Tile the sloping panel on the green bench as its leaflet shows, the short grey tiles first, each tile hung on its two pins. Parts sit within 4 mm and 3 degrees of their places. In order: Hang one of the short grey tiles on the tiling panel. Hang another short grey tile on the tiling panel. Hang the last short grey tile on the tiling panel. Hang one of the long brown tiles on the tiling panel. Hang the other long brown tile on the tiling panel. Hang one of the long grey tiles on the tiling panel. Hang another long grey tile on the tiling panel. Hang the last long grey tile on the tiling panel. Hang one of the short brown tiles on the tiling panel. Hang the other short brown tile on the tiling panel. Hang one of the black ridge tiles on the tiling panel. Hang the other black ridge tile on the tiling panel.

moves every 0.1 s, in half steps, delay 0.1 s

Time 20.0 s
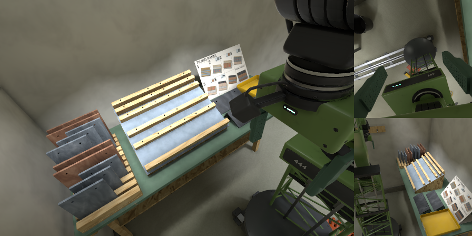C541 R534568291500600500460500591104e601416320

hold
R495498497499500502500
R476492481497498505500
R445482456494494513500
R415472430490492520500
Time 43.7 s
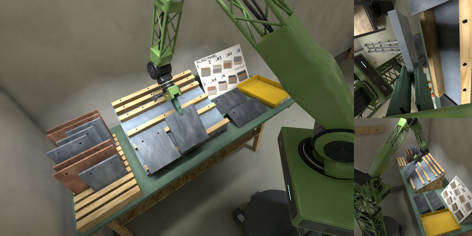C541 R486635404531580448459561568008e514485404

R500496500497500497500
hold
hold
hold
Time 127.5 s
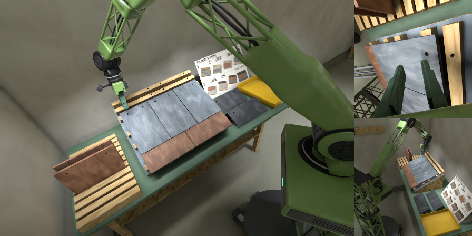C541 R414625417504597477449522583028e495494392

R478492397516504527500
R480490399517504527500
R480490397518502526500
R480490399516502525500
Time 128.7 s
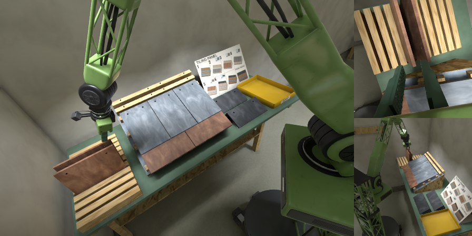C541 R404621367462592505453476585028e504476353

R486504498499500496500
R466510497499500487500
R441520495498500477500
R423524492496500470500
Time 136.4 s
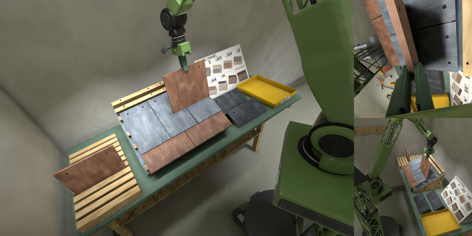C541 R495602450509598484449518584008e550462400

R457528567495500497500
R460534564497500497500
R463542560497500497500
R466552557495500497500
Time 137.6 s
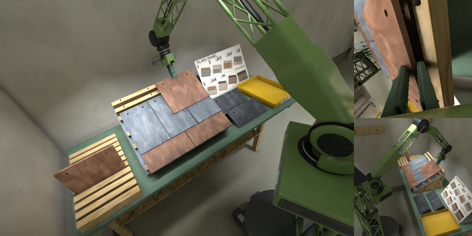C541 R478626479522591464453542578016e524496435

hold
hold
R499500504
R499502504
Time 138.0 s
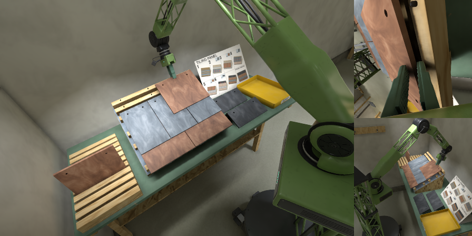C541 R478626479522591465453541578016e524496435

hold
R499506502505500503510
R499504502505500503505
hold
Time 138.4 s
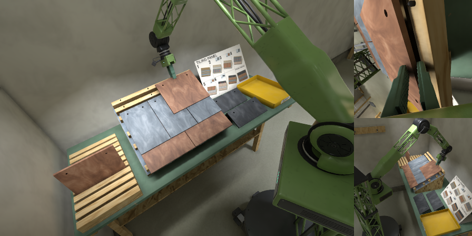C541 R478627479521591465453541578018e525496435

R497506503
hold
hold
R494488509502500501508
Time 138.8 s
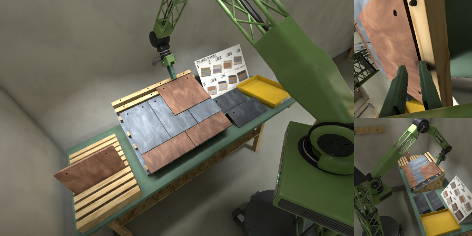C541 R478627479520592466453540579020e525496434

R487472509
R470466482505502505500
R453470450510504511500
R441480426510504515500
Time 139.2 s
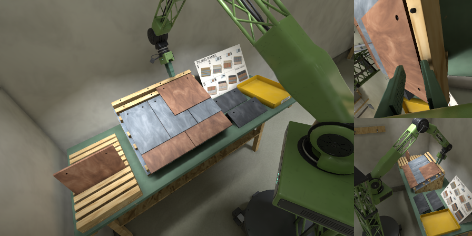C541 R474622479519593467453538580028e525493432

R440496415512506516500
R440504409512506516500
R438502407512506516500
R439500411512506518500
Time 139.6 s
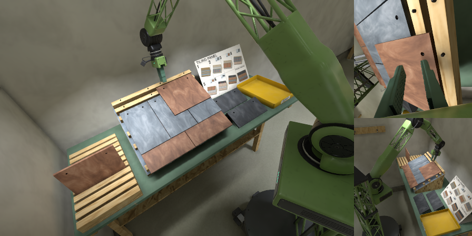C541 R461620461507597476452525584028e523485417

R439502411512506518500
R440500409512506516500
R440502409510506515500
R440500409510506515500
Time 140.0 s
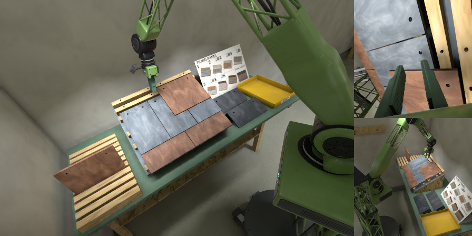C541 R448621441495599485454511588028e520479403

R441500412512506516500
R439500411512506518500
R440500409512506518500
R439500411512506516500
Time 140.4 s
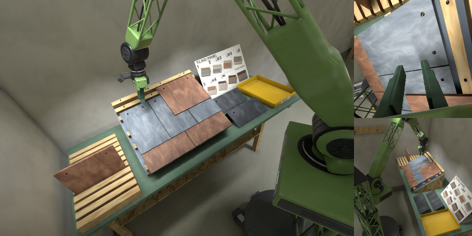C541 R433621419481598495458496591028e516475385

R439502411512506516500
R444500415510506515500
R449498420510504515500
R458500439507504512500
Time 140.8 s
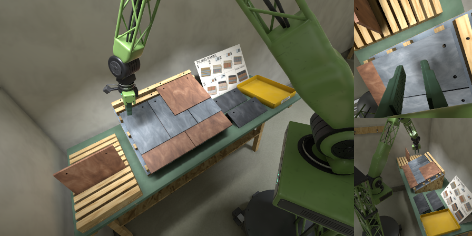C541 R420621400470595505463484592028e512474371

R473500462504502507500
R488500482
hold
hold
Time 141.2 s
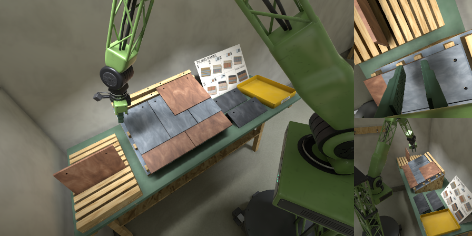C541 R415621392466593509465479591028e510474367

hold
B500500505
B500500519
B500500536
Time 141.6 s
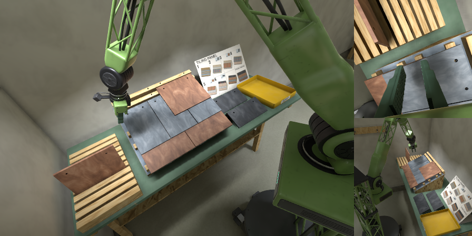C541 R415621391465593508465479591028e510474367

B500500547
B500500546
B500500534
B500500515
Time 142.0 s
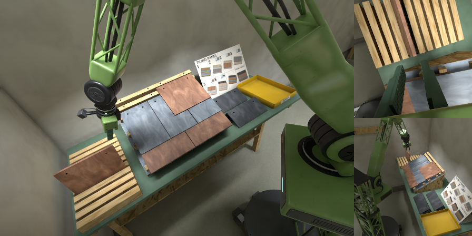C541 R409621362465594504453479585028e506474350

hold
hold
hold
hold
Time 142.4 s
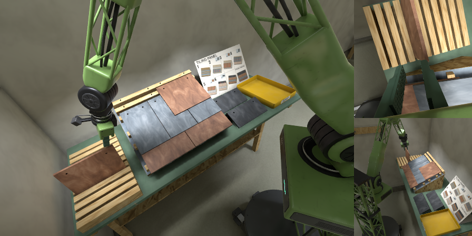C541 R409621360465594503452479585028e506474349

R484504498500500494500
R466510495499500487500
R441520490499500481500
R425520488497500474500
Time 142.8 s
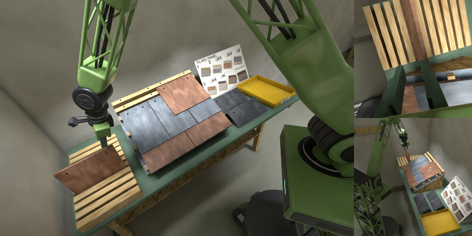C541 R404622359471596503450483585028e499479349

R415526485498502470500
R413530485498502468500
R427538487497500474500
R444550493497500481500
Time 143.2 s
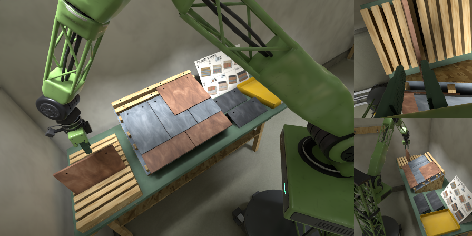C541 R388627356490600501449494586028e485493348

R469556498499500489500
R486558496
R498548499
R500538500
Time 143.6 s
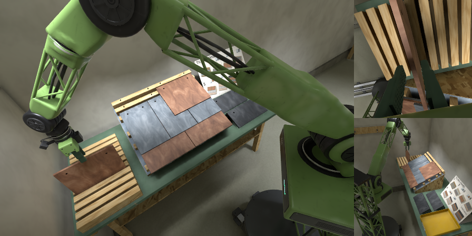C541 R380639355500600500448500586028e473507348

R500522500
hold
hold
R500500500500500500472
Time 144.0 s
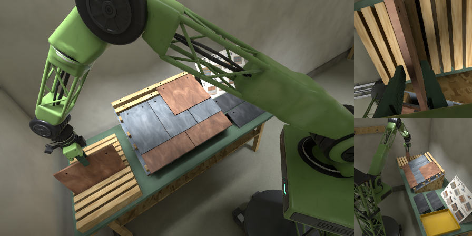C541 R380644355500600500448500586028e471509348

hold
hold
hold
hold
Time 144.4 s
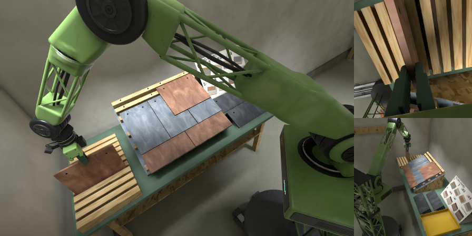C541 R380644355500600500448500586009e471510348

hold
hold
hold
R500480500
R500456500
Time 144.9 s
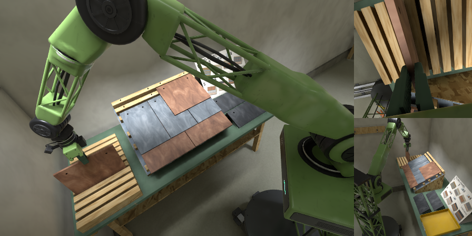C541 R380644355500600500448500586008e471509348

R506422500
R515394498
R530384498
R544388497
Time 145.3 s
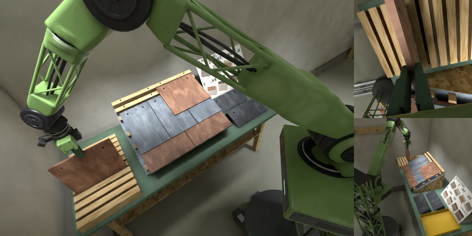C541 R381631355500600500448500586008e477502348

R555400511
R564408525498500499500
R570424546
R575442562497500497500
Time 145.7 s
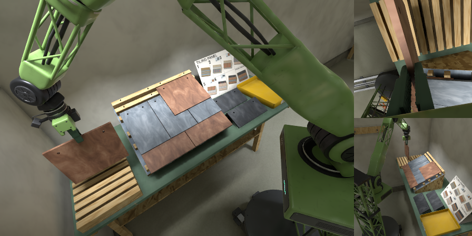C541 R394608358501600499448501586008e495483350

R576458572497500497500
R574472580495500497500
R575480584494500498500
R575482584495500497500
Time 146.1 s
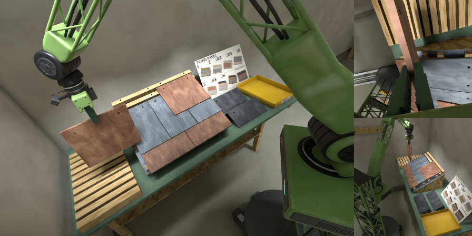C541 R411601374503600495448505585008e506475360

R573480584
R573480584497502497500
R573480584495502497500
R573482582495500497500
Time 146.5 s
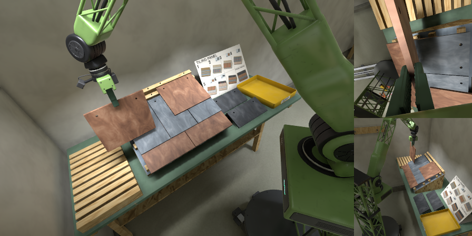C541 R424599390504600493448508585008e514471367

R570484579495500497500
R565482573495500497500
R549484557
R530490535
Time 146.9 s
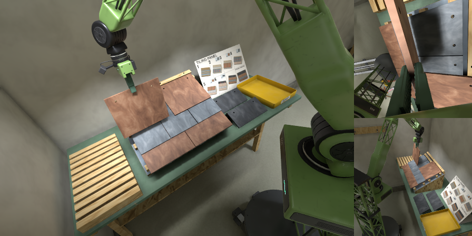C541 R441596409507599489449513585008e524467377

R514490516498500499500
R505492505
hold
hold
